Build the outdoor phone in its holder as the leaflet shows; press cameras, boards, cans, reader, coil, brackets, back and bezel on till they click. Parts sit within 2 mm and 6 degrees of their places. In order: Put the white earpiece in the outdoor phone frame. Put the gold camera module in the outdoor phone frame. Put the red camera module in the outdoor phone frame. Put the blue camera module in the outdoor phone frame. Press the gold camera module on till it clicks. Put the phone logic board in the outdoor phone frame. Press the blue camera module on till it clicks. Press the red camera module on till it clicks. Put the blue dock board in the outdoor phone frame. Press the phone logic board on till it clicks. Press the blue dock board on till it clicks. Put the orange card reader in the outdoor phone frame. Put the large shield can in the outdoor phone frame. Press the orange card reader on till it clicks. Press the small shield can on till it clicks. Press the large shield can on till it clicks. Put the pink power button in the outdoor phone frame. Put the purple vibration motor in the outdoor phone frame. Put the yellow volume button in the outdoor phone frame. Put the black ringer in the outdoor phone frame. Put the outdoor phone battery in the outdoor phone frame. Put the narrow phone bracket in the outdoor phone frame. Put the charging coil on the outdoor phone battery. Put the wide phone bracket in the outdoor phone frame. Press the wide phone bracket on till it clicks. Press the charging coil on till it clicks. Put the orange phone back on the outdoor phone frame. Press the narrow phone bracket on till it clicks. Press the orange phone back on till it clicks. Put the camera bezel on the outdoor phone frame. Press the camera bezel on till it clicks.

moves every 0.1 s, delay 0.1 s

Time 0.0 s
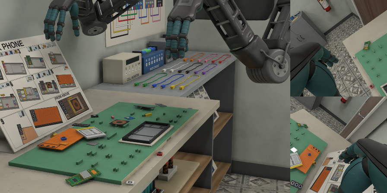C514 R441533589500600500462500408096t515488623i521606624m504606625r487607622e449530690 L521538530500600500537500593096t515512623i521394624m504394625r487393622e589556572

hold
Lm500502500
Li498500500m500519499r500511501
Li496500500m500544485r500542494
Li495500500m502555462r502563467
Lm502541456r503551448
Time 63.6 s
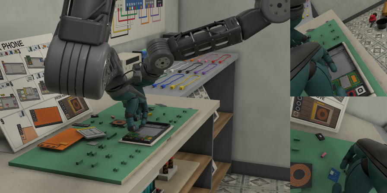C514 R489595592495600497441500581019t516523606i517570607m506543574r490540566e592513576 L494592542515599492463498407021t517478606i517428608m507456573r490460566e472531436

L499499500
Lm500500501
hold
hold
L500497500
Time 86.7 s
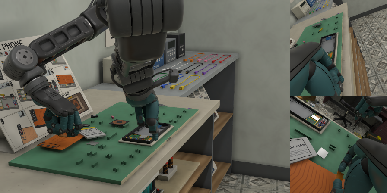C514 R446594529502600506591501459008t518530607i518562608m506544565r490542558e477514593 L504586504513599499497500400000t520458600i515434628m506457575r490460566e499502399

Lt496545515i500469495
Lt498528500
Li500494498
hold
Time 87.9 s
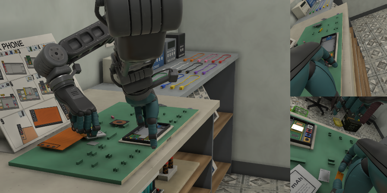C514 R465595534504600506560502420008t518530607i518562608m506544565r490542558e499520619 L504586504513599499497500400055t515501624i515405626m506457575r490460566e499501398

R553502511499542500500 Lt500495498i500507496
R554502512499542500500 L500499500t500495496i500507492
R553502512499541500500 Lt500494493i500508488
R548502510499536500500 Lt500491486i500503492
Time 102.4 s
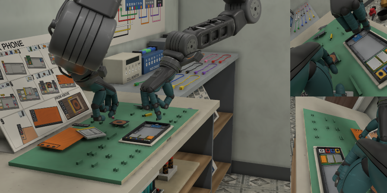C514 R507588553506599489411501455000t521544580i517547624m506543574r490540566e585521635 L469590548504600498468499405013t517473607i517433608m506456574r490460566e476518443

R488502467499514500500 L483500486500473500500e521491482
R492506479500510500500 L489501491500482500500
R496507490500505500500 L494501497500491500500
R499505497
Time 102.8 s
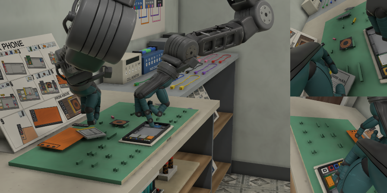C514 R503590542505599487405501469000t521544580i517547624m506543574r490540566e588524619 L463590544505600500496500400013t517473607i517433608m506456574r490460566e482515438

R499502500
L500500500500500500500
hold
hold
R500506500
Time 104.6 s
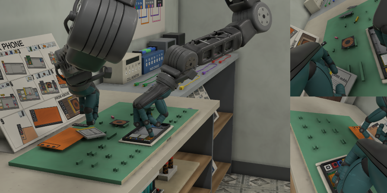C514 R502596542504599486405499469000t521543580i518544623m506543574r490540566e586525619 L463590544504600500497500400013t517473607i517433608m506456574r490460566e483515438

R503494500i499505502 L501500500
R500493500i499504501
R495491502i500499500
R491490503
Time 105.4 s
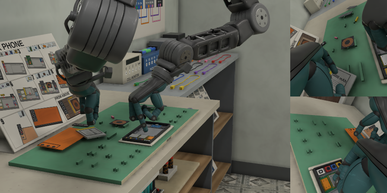C514 R499593544505599487405500469000t521544580i517548625m506543574r490540566e584526620 L463590544504600500497500400013t517473607i517433608m506456574r490460566e483515438

R500507500
R500508500
R500508500
R502510501i500501500
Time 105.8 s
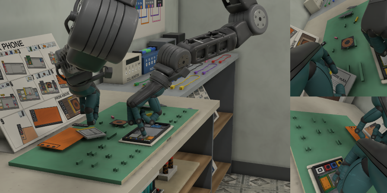C514 R498596544504599487405500469000t521544580i518546624m506543574r490540566e583527620 L463590544504600500497500400013t517473607i517433608m506456574r490460566e483515438

R504510501
Ri499504502
Ri499505502
Ri499506502
R505507501i499506502
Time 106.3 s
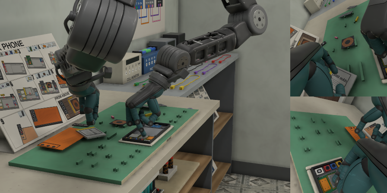C514 R497596544504599486405499469000t521544580i518544623m506543574r490540566e583527619 L463590544504600500497500400013t517473607i517433608m506456574r490460566e483515438

R505502501
R505497501i499507503
R503495501i499507502
R499494501i500502501
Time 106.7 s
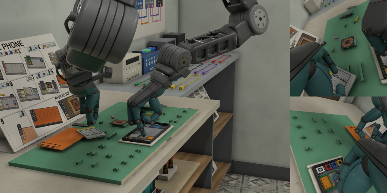C514 R499595544505599487405500469000t521544580i517552626m506543574r490540566e584527620 L463590544505600500497500400013t517473607i517433608m506456574r490460566e483515438

R494493502i500497499
R489493504i500498499
R485497506
R485502506
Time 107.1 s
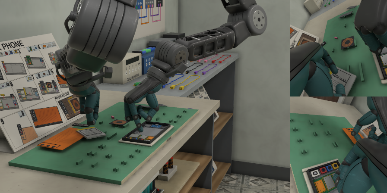C514 R495593546505599487405500469000t521544580i517548624m506543574r490540566e582528621 L463590544505600500497500400013t517473607i517433608m506456574r490460566e483515438

R490506503
R497507501
R500507500
R501508500
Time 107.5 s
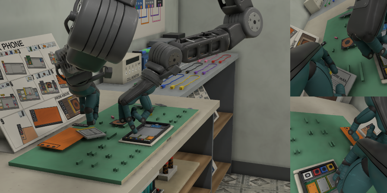C514 R492595547505599487405501469000t521544580i517548624m506543574r490540566e579529621 L463590544505600500497500400013t517473607i517433608m506456574r490460566e483515438

R500508500
R502510501i499504502
Ri499505502
Ri499504502
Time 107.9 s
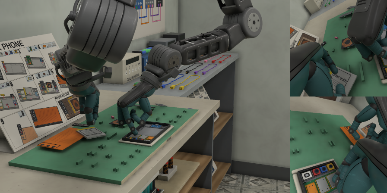C514 R491596547504599486405499469000t521544580i518544623m506543574r490540566e579529620 L463590544504600500497500400013t517473607i517433608m506456574r490460566e483515438

Ri499505502
Ri499506502
Lt500499500i500501500
R504502501i499506502 Lt500497499i500503499m500500499r500500499
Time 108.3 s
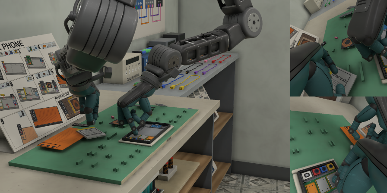C514 R492596547504599486405499469000t521543580i518543623m506543574r490540566e579529620 L463590544505600500497500400013t518473607i517433608m506456574r490460566e483515438

R503496501i499508503 Lt500499500i500501500m500500501r500500501
R502494500i499506502 Lt500498499i500502499m500500499r500500499
R501493501 L500500501500499500500t500501500i500500501m500500501r500500501
R502492504i500499500e501498508 L501500507500497500500t500499499i500502499m500500499r500500499
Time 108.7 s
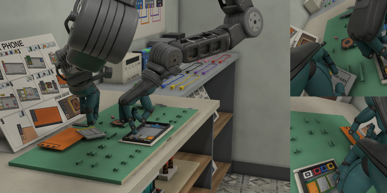C514 R492594547505599487405500469000t521544580i517550625m506543574r490540566e580528621 L463590544504600500497500400010t518471606i517435607m506457574r490460565e483515438

R503490511i500498499 L504501517499495500500t500501500i500500501m500500501r500500501
R505491524 L506502530498492500500t500500501
R509493536 L508502540498489500500
R512495544i500502501 L510503547498487500500
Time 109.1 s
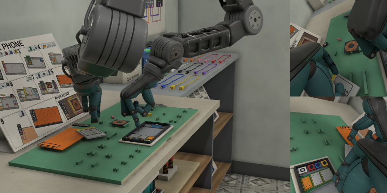C514 R495591556505599487405500469000t521544580i518546624m506543574r490540566e582525630 L465591554505600498508498400010t517471607i517435608m506457574r490460566e489524447

R512495547i500502501 L511503551497486500500i500500499
R512494548 L511503552497485500500
R512494549 L510502552497485500500
R512494549 L510503548498486500500
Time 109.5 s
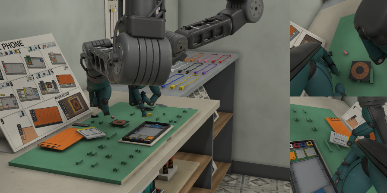C514 R500588576505599487405500469000t521544580i518548624m506543574r490540566e586514647 L470592576507600495529493404011t517471607i518435608m506457574r490460566e501534469

R512495548 L508503542498488500500e507509541
R511495544 L506504530498491500500e491506526
R508495538 L503505518499494500500e486503514
R507497527 L502505508e492501506
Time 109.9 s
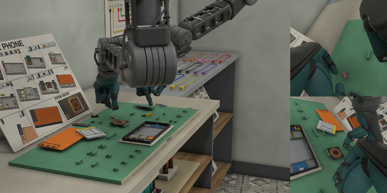C514 R504586594505599487405500469000t521544580i518548625m506543574r490540566e586499663 L473593589508600494541491409010t517471607i518435607m506457574r490460566e501537482

R505498517 L501504502
R502500508 L500503500
R500500503
hold
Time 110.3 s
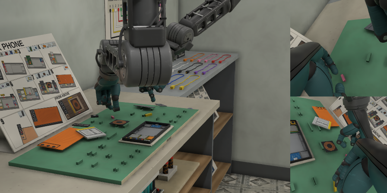C514 R505585599505599487405500469000t521544580i518548625m506543574r490540566e586494666 L473595590508600494542491410011t517471607i518435607m506457574r490460566e500537482

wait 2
Rt500501508i499509503
Rt498492529i497528504
Rt496468542i498541503
Rt495449533i499547497
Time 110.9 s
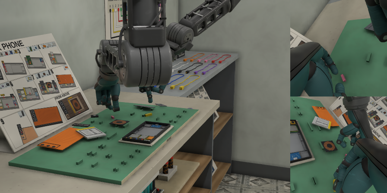C514 R505585599505599487405500469006t519536609i515571629m506543574r490540566e586494666 L473595590508600494542491410011t517471607i518435607m506457574r490460566e500537482

Rt497455515i500535495
Rt498472500
hold
hold
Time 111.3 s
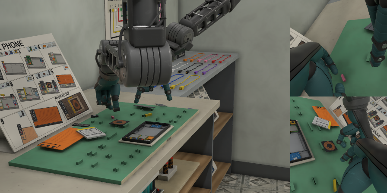C514 R505585599505599487405500469070t515490623i515605624m506543574r490540566e586494666 L473595590508600494542491410011t517471607i518435607m506457574r490460566e500537482

hold
Rt500499500
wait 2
R502501502500494500500t500512502i500489502 L500505505
R505502504501486501500 L500509509500499500500
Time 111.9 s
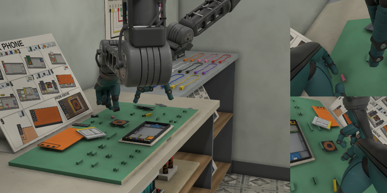C514 R506586599505599487406500467068t515490624i515603625m506543574r490540566e585494667 L473595590508599494542491410011t517471607i518435607m506457574r490460566e500537483

R507503508502477501500t500513501i500487500 L500509511
R510503509502471501500t500509497i500489493 L500508508
R510504511501469501500t500509492i500489488 L500507503
R510503511501470501500t501511485i501489484 L500506501
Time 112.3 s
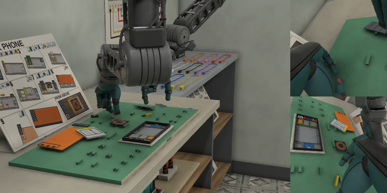C514 R509587603508599492425501434042t515507622i515584619m506543574r490540566e573487677 L473599594508600494543491410011t517471607i518435607m506457574r490460566e500538486

R509503510501471501500t501509485i501490489 L500505500
R510504509501470502500t501511489i501490494 L500504499
R511504510501468502500t501512495i501491498
R512504510501466502500 L500502500t500495499i500504500
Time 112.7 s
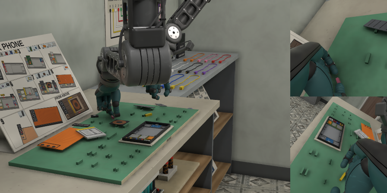C514 R514588607508600498459501409022t517520607i517571608m506543574r490540566e565483681 L473600594508600494543491410011t517471607i518435607m506457574r490460566e500538486

R513504511500461502500t501509500i501495500 L500502500i500505500
R514505513500457503500i501495500 L500502500t500496500
R516505514500455503500t499495499i500498499m500500499r500500499 Li501505500
R516505514500454503500t500497499i500498500m499500500r501500500 Lt500499500i501505500
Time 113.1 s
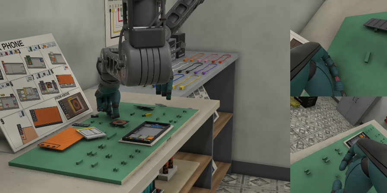C514 R520590613504600502517501401012t517528607i518565607m506543574r490540566e561485681 L473601594508600494543491410004t517467607i518439608m506457574r490460566e500538487

R516506515499454503500t500501500m499500500 Lt500502499i500501499r500500499
R516506515499454502500t501503501m500500501 Lt500500498i500502498m500500497r500500497
R516506516499454502500t500504500
R515506516498454502500t500501499i500497499m500500499e485509498 Lt500496499i500503499m500500497r500500497
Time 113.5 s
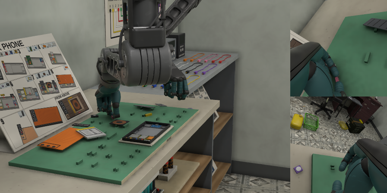C514 R526592619500600501573501432011t517528607i518565608m506543575r491540566e556490681 L473601594508600494543491410005t517468606i518441607m506456572r490459564e500538487

R515506516498455502500t500502500i500499500m500501500r499500500e486508498 L500498500m500500497r500500497
R515506516498455501500t500501499i500498499m500500499 L500495500m500500497
R515505514498458501500t500501500i500501500m500500501 L500490500t501497499m500500497r500500497
R513505513498463500500 L500487500m500500497r500499498
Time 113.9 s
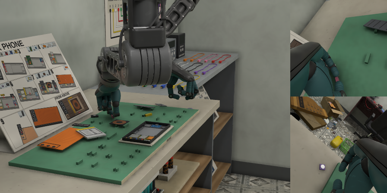C514 R532595626499600496599500488009t517530606i518563607m506543574r490540566e552492680 L473599593508600494543491410004t517467606i518440608m506456569r490459561e500538486

R509505510499472500500 L500488501
R505506506499481500500 L500492500
R503505503500490500500 L500495500
R501504502 L500498500
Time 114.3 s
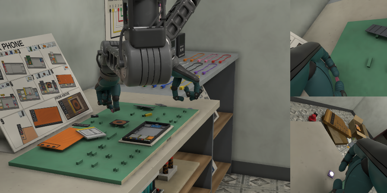C514 R535597629501600495598500519009t517530606i518564607m506543575r490540566e550494679 L473595594508600494543491410004t518467607i518441608m507456567r490459559e500538486

hold
R500501499
hold
hold
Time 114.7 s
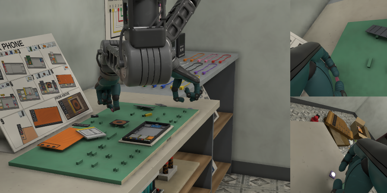C514 R535597629501600495598500519009t517530606i518564607m506543575r490540566e550495679 L473595594508600494543491410004t518467607i518441608m507456567r490459559e500538486

R504505503 L505500495500503500500
R508509506 L511500488501507499500t500496498m500499499r500499499
R509510506500499500500 L519501477501512498500i501504499
R506509504 L524501470502517497500m500499499
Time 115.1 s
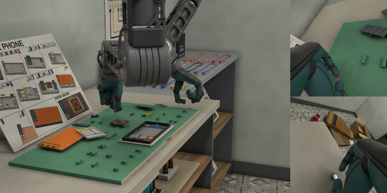C514 R538600630501600495598500519009t517530606i518564607m506543575r490540566e551495679 L477595589509599494534492406004t518467606i518440608m506456566r490458559e499537480

R503509501 L529500465502520497500m500500499r500500499
R501508500 L532500463502522496500
R500506500 L535500462501523496500i500504498
R499504500t500505500i500496500 L534500461501523496500
